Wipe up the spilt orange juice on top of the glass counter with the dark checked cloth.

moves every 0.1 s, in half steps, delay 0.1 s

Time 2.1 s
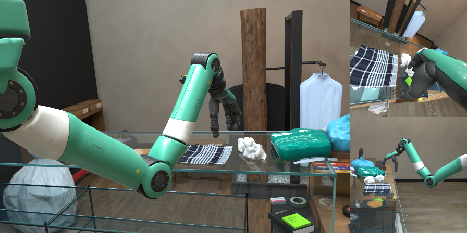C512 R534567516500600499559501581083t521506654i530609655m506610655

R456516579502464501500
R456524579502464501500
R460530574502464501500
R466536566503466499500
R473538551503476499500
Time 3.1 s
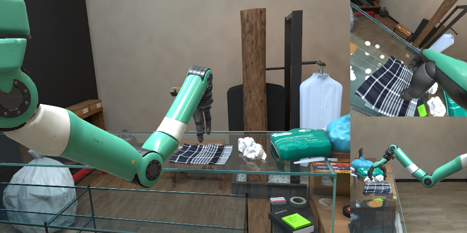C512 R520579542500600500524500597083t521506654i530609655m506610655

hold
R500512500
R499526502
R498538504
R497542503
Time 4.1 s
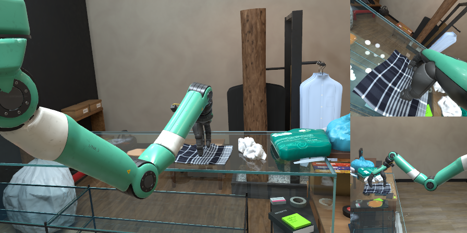C512 R519594543500600500524500597083t521506654i530609655m506610655

R497514501
R498508499
hold
hold
Ri500501499
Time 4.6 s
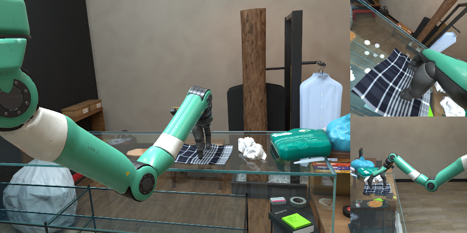C512 R519596543500600500524499597083t521506654i530609655m506610654

Rt500504499i500497499m500495500
Rt500504500i500496500
Rt500505500i500494500m500495500
Rt500505500i500494500m500495500
Ri500495500m500495500
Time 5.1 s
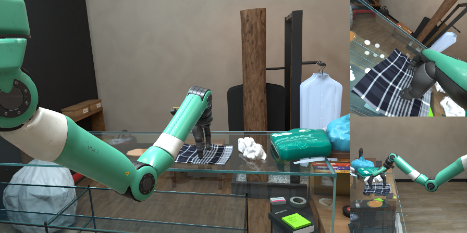C512 R519596543500600500524500597074t521510653i530603654m506604654

Rt500505500i500495500m500495500
R500506500t500505500i500495500m500496500
Rt500505500i500495500m500496500
Rt500505500i500495500m500496500
Rt500505500i500495500m500496500
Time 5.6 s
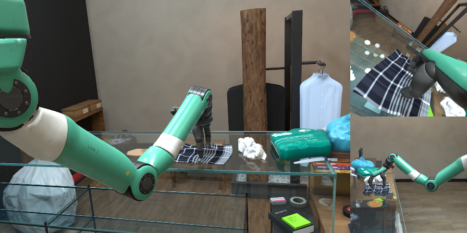C512 R519596543500600500524500597061t521515653i530597654m506598654

Rt500505500i500495500m500496500
Ri500496500m500496500
Rt500505500i500496500m500496501
Ri500496500m500496501
Rt500505500i500496500m500496500
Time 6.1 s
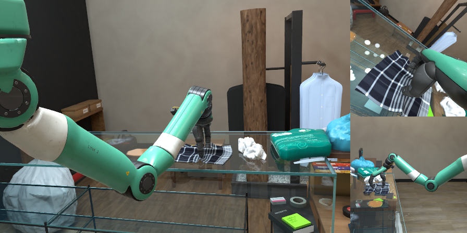C512 R519596543500600500524500597050t521521653i530591654m506591654

Rt500504500i500496500m500495500
Rt500505500i500496500m500495500
Ri500496500m500496500
Rt501505500i500496500m500496500
Rt501505500i500496500m500496500
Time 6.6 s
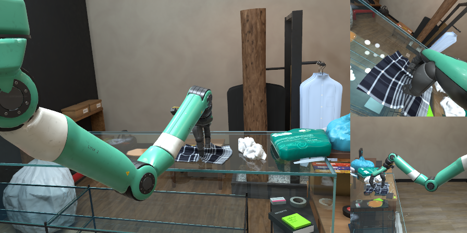C512 R519596543500600500524500597039t521526653i529585654m506584654

Ri500496500m500496500
Rt500505500i500496500m500496500
R501504498t500505500i500496500m500496500
Rt500505500i500496500m500496500
R498506499t500505500i500496500m500496500
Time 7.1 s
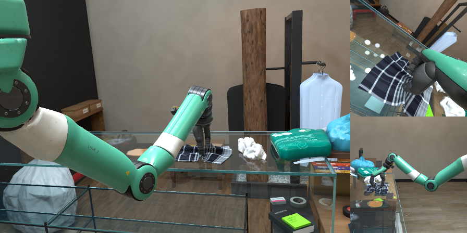C512 R519596543500600500524500597026t521532653i529579654m506578654

R498506499t500505500i500496500m500496500
Rt500505500i500496500m500496500
Rt500505500i500496500m500496500
Rt500505500i500496500m500496500
Rt501505500i500496500m500496500
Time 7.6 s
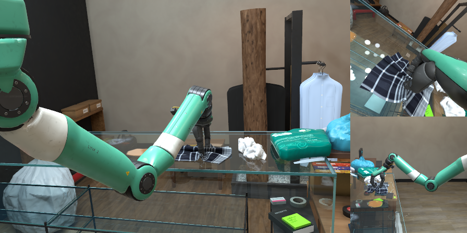C512 R519596543500600500524500597015t521538653i529573654m506573654

Rt501505500i500496500m500496500
Rt500505500i501496500m500496500
Rt500505500i501495500m500496500
Rt500506500i500495500m500495500
Rt500507500i500495500m500495500
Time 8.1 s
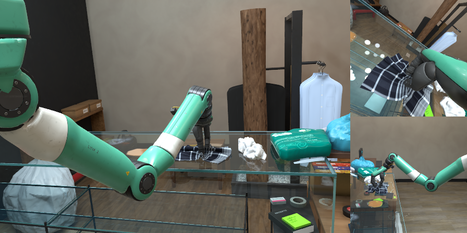C512 R519596543500600500524500597004t521543654i530567655m506567655

R500506500t500502499i500494499m500495499
Rt500506498i500496499m500498499
Rt501516496i499491497m500495498
R499506497t502526492i499486494m500493496
Rt503532488i499482492m501490495
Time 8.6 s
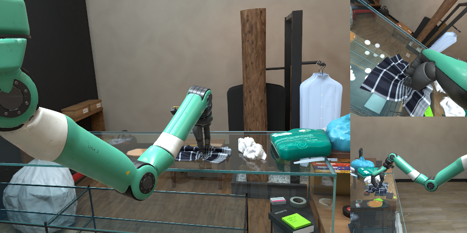C512 R519596543500600500524500597001t521543655i530565655m505565655

Rt503531488
hold
hold
hold
hold
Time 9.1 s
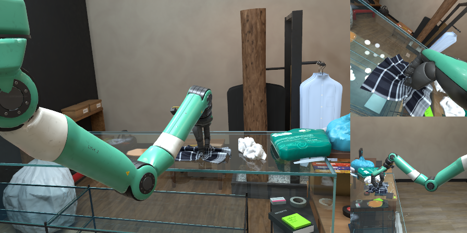C512 R519596543500600500524500597000t521544654i532564655m506565655

hold
hold
hold
R496490500
R490474502
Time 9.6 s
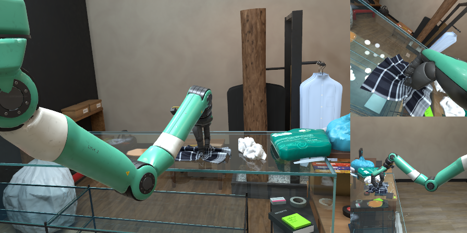C512 R519595543500600500524500597000t521544654i532564655m506565655

R480454506
R469440510
R451436516
R435444519
R419462525
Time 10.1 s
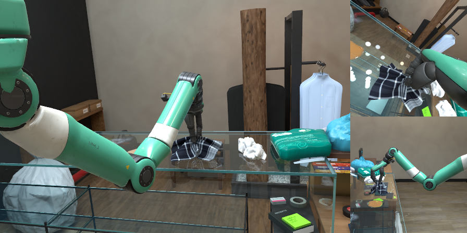C512 R508581546500600500524500597000t521544654i532564655m506565655

R411480528
R406492528
R406500528
R406512528
R411524528
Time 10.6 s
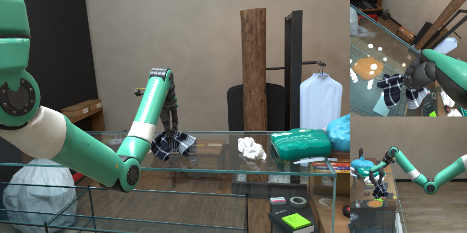C512 R482579554500600500524500597000t521544654i532564655m506565655

R423540525
R437554518
R455556513
R470550509
R482538505
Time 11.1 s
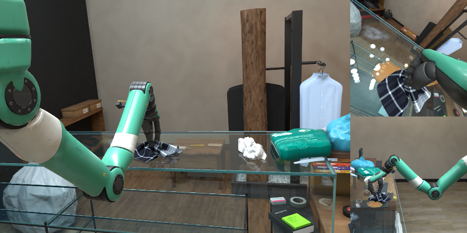C512 R467591559500600500524500597000t521544654i532564655m506565655

R490526502
R496514500
hold
R500504500
hold
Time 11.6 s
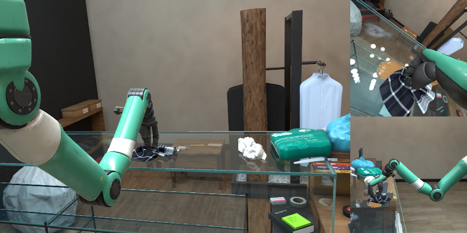C512 R465595560500600500524500597000t521544654i532564655m506565655

R501504503
R502504516
R500504535
R491504551
R478504560
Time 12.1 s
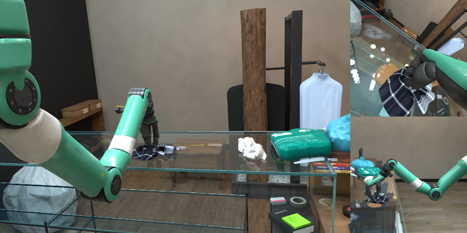C512 R465595566500600500524500597000t521544654i532564655m506565655

R461504557
R449504545
R437504529
R432504511
R430504491
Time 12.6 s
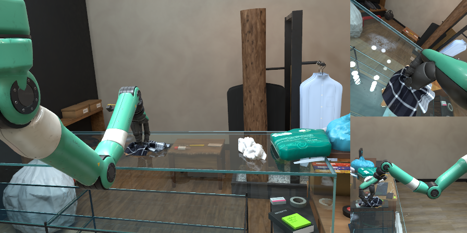C512 R450595577500600500524500597000t521544654i532564655m506565655

R436506472
R449506453
R466506439
R487506431
R509506432
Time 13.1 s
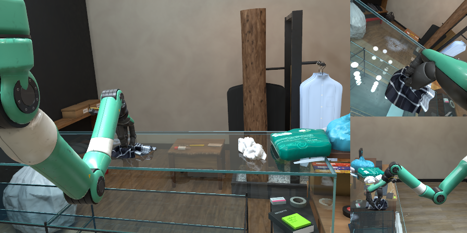C512 R439595564500600501524499597000t521544654i532564655m506565655

R533506440
R550506452
R563506471
R569506493
R565506522
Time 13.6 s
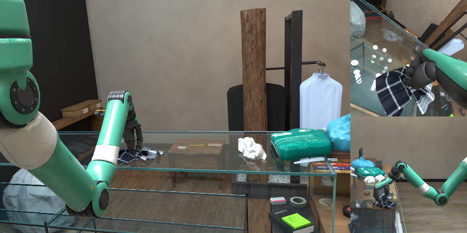C512 R452595554500600501524499597000t521544654i532564655m506565654

R556506542
R536504557
R513504565
R485504563
R462504555
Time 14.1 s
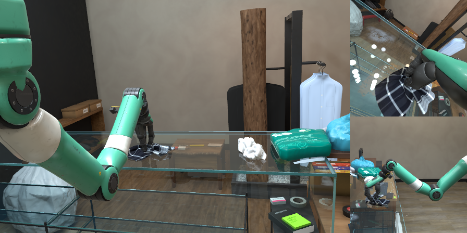C512 R459596569500600499524501597000t521544654i532564655m506564654

R445504539
R434504521
R430504500
R432504481
R443504461
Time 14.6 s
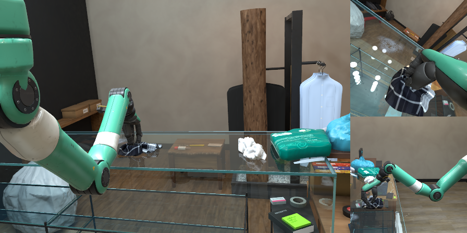C512 R442596573500600500524500597000t521544654i532564655m506564654

R456506446
R476506435
R496506430
R519506434
R537506442
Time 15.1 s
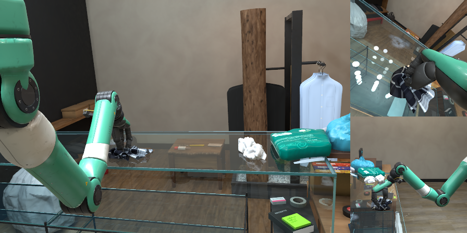C512 R437595556500600501524499597000t521544654i532564655m506565654

R554506456
R567506473
R570506494
R570506516
R561506536
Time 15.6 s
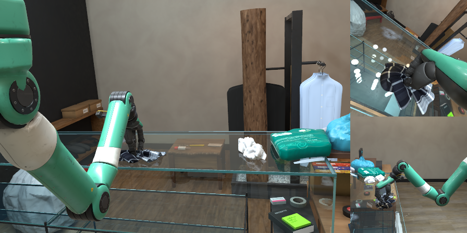C512 R452596551500600500524500597000t521544654i532564655m506564654

R547504552
R523504563
R503504567
R476504559
R454504545
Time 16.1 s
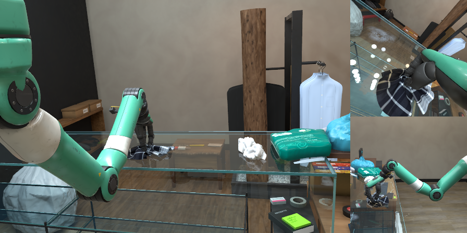C512 R458596568500600499524501597000t521544654i532564655m506564654

R441504520
R439504495
R453504477
R473504473
R488504482
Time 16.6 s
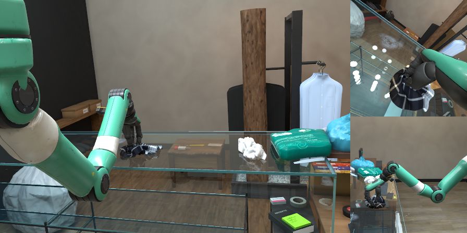C512 R445595567500600500524499597000t521544654i532564655m506564654

hold
hold
hold
hold
R514504493
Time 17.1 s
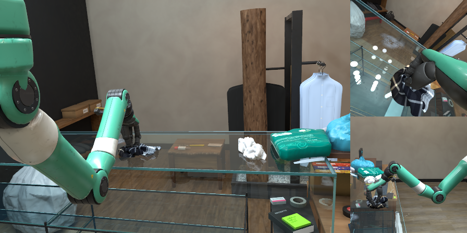C512 R445595566500600500524500597000t521544654i532564655m506564654

R534504487
R554504482
R569498478
R574472476
R574444476
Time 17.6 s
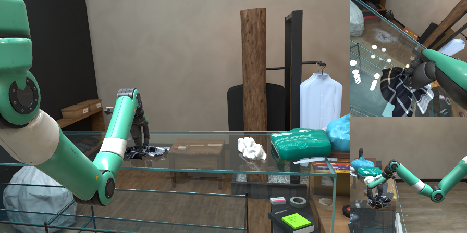C512 R457595562500600500524500597000t521544654i532564655m506564654

R570428476
R570426476
R572434475
R577446475
R573464478
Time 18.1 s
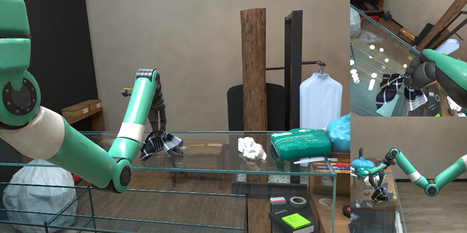C512 R479575555500600500524500597000t521544654i532564655m506564654

R564480480
R549492484
R533496490
R517498497
hold
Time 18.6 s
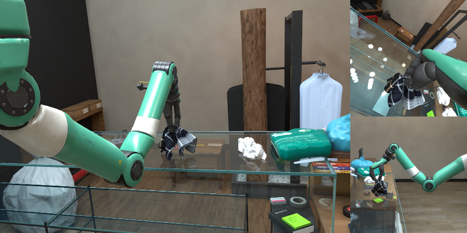C512 R491573551500600500524500597000t521544654i532564655m506564654

hold
hold
hold
hold
hold
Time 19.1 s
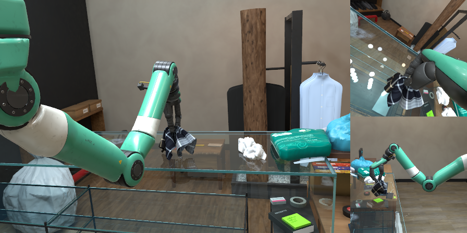C512 R491573551500600500524500597000t521544654i532564655m506564654

hold
R501500498
hold
hold
hold
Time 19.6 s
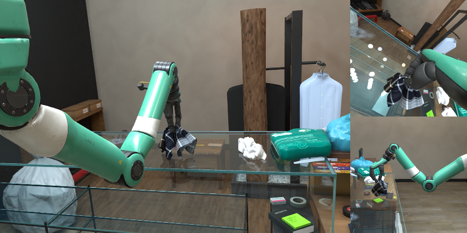C512 R491573551500600500524500597000t521544654i532564655m506564654

R516500498
R532502497
R548504495
R560506494
R574514491
